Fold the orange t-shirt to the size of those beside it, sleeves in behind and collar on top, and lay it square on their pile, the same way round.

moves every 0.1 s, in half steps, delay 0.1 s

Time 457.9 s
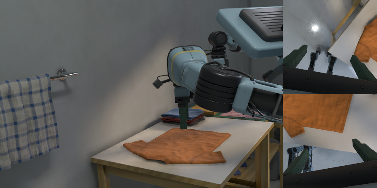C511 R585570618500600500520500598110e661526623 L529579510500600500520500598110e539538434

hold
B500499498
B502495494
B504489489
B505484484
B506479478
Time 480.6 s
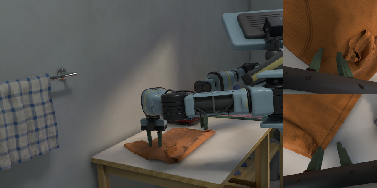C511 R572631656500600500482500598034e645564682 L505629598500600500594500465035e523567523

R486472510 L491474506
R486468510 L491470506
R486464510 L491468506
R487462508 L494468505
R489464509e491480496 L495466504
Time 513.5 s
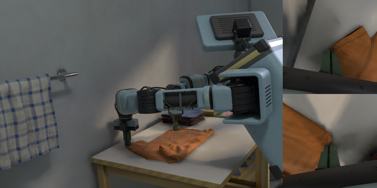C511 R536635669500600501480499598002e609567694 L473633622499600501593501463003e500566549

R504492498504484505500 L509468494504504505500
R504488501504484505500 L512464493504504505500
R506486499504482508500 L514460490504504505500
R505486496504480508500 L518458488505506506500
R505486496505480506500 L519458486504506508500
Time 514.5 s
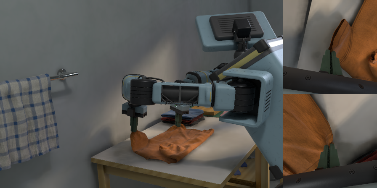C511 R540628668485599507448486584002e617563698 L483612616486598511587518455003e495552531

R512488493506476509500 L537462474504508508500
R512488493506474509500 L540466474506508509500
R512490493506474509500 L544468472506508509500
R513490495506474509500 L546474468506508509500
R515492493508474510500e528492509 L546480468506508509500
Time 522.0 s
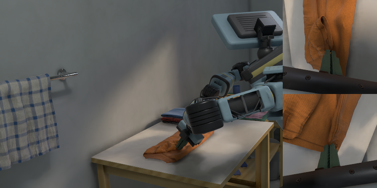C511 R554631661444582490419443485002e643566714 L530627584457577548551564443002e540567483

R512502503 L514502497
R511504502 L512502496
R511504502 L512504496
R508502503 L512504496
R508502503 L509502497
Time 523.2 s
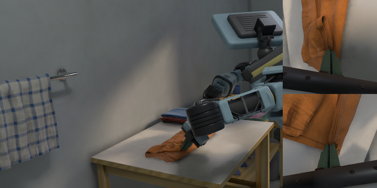C511 R558632662444582490419443485002e647567715 L534628582457577548551564443002e541569482

R489492495495510494500 L477472509492496497500
R487490494495512494500 L474468509492494497500e489468524
R486490495493512493500 L472468510491494496500
R486490495493514493500 L468468512489494495500
R487490498491516492500 L465468512489492495500
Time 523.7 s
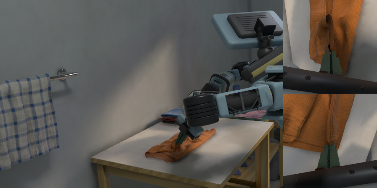C511 R555629661448585491415447497002e641565714 L528620585458582540556558441002e537561488

R485490497491516492500 L464466514489492495500
R486492500491516492500 L461468514487492494500
R486494500491516492500 L460472516487492494500
R487494501492516490500 L460476519490492493500
R487494501493518488500 L460478519494494491500
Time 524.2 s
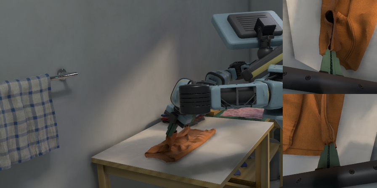C511 R552627660453588491412454512002e637565713 L519612588460587528563549439002e535555496

R486494503493518488500 L460480519496494488500e495482525
R488494504494518491500 L460482519496494488500
R491494503494518491500 L460484519497494491500
R492498504495518489500 L464488517496494492500
R488496504494514491500 L467490516496496492500
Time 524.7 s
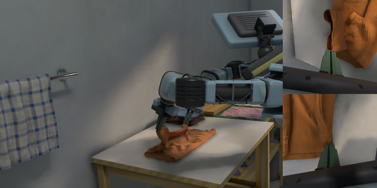C511 R549626661460592493412464530002e632563710 L508607593468592522571539441002e533552504

R491496503496514492500 L469492517496496492500
R492498504496512492500 L473494515497496493500
R495498504496510495500 L478494511499496494500
L487498505
hold
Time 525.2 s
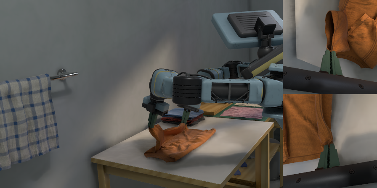C511 R546625662466594494414472542002e628563708 L500605598474595518576532443002e532551512

R500500500 L500500500500500500500
hold
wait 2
L500500500498500499500
hold
hold
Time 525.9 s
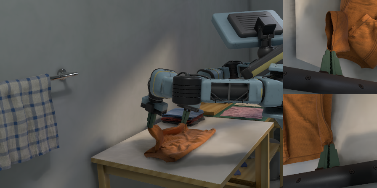C511 R546625662466594494414472542002e628563708 L500605598475595518576531443002e532551512

hold
L499498502
R499500502 L493494507
L488490511498498499500
R499498502 L485486514499498497500
L484486516499498497500
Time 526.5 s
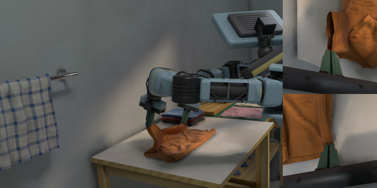C511 R546625662466594494414472542002e628563708 L499604599476595517577530443002e532551514

R499498502 L484488513
L487488513497498498500
L489490512498498496500
L492492512498498496500
L494494508498498496500
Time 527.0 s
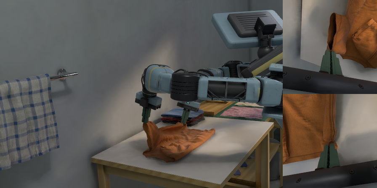C511 R546625663466594494414472542002e628563708 L495600603479597515579526444002e532550521

L498496506
R500500500502494504500e502500501 L503500502502502504500e501492496
R503500499504486508500 L511506495503504509500
R506502499506484509500 L521512488507506512500
R507504497506482509500 L529516486508506513500
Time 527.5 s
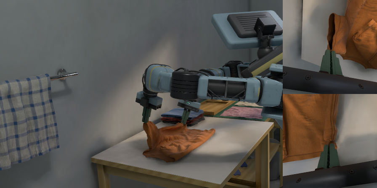C511 R546625663463593494412468536002e629563709 L496601603475595516577530443002e532549521

R508506496508482510500 L535522480505508513500
R508506496507482512500 L540524477505508513500
R509504494505482511500 L541526475505508513500
R509506497506482509500e514496507 L539528476507506512500
R508506496508482510500e513498506 L536530479508508510500e508510460
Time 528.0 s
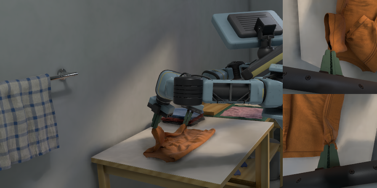C511 R548626661456589492411458519002e633564711 L506607598464590524568543441002e533551508

R508506496508484510500 L534530479509508508500
R507506497506486509500 L531526483512508508500
R507508497507486507500 L531532483510508507500
R505508496509486508500 L529532486510508507500
R507508497507486507500 L527534485511506505500
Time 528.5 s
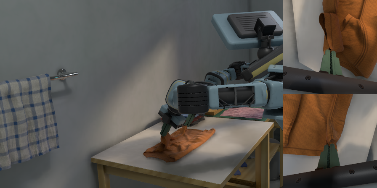C511 R550628660450586491414450503002e637565712 L514615593459585535560553440002e534556497

R507508497505486506500 L527534485509506504500
R505508496507488507500 L526532486508508506500
R505508496507490507500 L522530489508506506500
R504506498505490506500 L520530489509506504500
R504506498504490505500 L517526490508504503500
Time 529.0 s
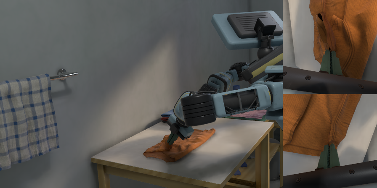C511 R552630659445583490418444489002e640566713 L521624589458578545553562442002e538565488

R503506499503492502500 L516522491505504503500
R503504499502496501500 L511514495
L504506498
hold
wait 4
R502500501502500501510 L501498498500500500510
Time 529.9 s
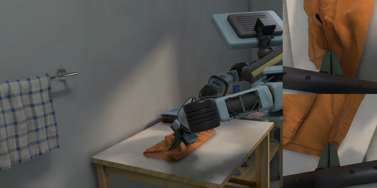C511 R552631659444582489419443485002e640567714 L524627588457577548551564443002e539567486

R502498501502500501509
R504496501500500500500 L505496496
R504496501500500500505 L508496496500500500505
R509496501 L509496494
R512498501500500500509 L509498494500500500504
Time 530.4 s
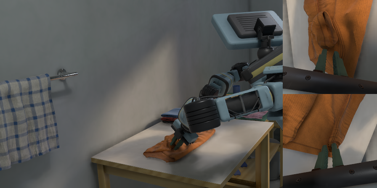C511 R553630660444582490419443485017e642567714 L525626587457577548551564443017e539567485

R513498502 L511498491e503494492
R518500502500500500503 L515498489500500500503e504494491
R519498504 L516498487e506498485
R518498505 L519498486e506500492
R513494506504494491500 L520494489495496497500
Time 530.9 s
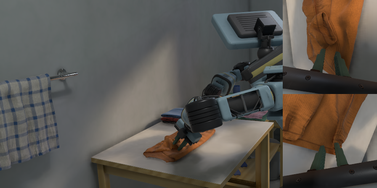C511 R557629660443582490420442485024e645566715 L528626584457577548551564443024e540566483

R509490508509486484504 L518490491490492493504
R504482508510484482500 L519484494488490492500
R507478507511486481500 L521480498488490492500
R505474506511486481500 L523476499488490492500
R505472506510486482500e478466493 L522476500490490493500
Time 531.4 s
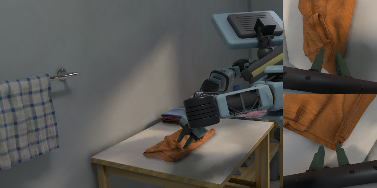C511 R560625662457590491415456471028e642559714 L534622582459583538559556442028e538562488

R503470507507488486500e485468494 L521474502490490493500e488480528
R504470505507488486503 L519474504490492493503e490476529
R502470504508490488500 L515474506493494495500e492474526
R503482502507492490500 L513484502493494495500
R502488501 L509488501
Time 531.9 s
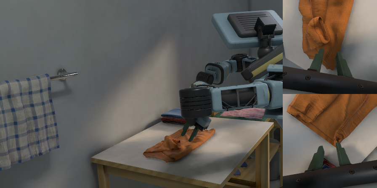C511 R561618664470595494414470459031e638553713 L539616583461588528566548443031e535557495

R499492502501498498500
L500500500
hold
hold
hold
R497500501501494498500 L512500511499498497500
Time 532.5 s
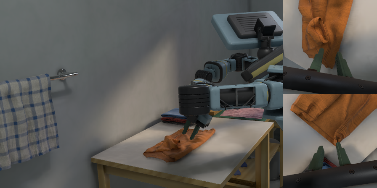C511 R561617664471596495414472458031e638553713 L540614583461588527567547443031e535556495

R493498503502486497500 L521500522498496496500
R491498503502482497500 L527500531498496496500
R491498503503480495500 L531500533499494494500
R491498503503478495500 L534500535499494494500
R488496504503476495500 L534500538499494494500
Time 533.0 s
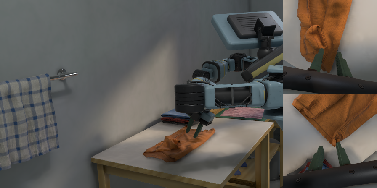C511 R559616665475597493419475447031e636552712 L545614589463590525571544445031e533556505

R488498504505474493500e480490491 L537500542500494493500
R488498504506472495500 L537500545498494492500
R488498504506472495500 L539500546498492492500
R488500504505470493500 L539500549498492492500e503500573
R486498503505468493500 L538500550498492492500e506496569
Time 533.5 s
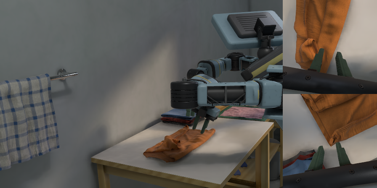C511 R556616666482598493433482428031e631551710 L555614600468592522577538449031e531557523

R489500502505468493503 L537500549498492492503
R489500502505468493500 L537500549498492492500
R489500502505468493500 L537502549498492492500
R489500502505468496500 L534502550498492492500
R490502500502470497500 L531502550496490492500
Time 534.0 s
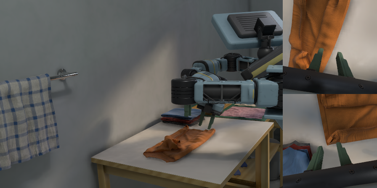C511 R553615666490599492457489410034e626551707 L566614614474595518583531455034e534558541

R490504500499470497500e488498492 L530506552496490492500
R492508502499470497500 L528508551496490492500
R492510502501472498500 L525512549496492492500
R493514500501472498500 L524514546495492494500
R492510502501472498500 L520514545496492495500
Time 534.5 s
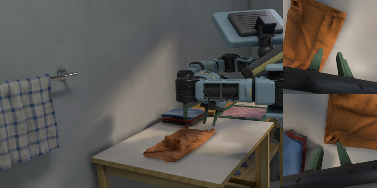C511 R550617666496600492486491401034e621553704 L574617628481598511590522462034e541560560

R494512501501474498503 L518514544497492493500
R494512498499476497500 L516514540497492493500
R496514499499476497500 L514514539497492493500
R496514499500478500500 L512514535498492496500
R496512499500480500500 L509514533498494496500
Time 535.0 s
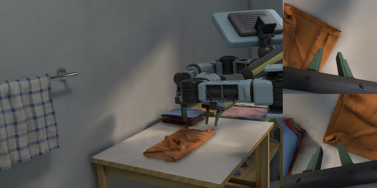C511 R548621666500600491510491401037e618556702 L579621639486599506594515468034e548564570

R496510499501484498500 L508512527498494496500
R497510501501486498500 L507510525498496496500
R499506502500492500500 L505506513
hold
R500500500500500500500 L500500500
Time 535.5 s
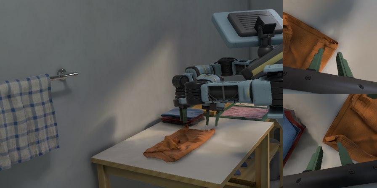C511 R548623667502600492521491403037e617557701 L581623645488599503595512471034e551566574

hold
hold
R500508500 L500508500
R498516499498500499500 L500516500500498500503
R498522499 L500522500
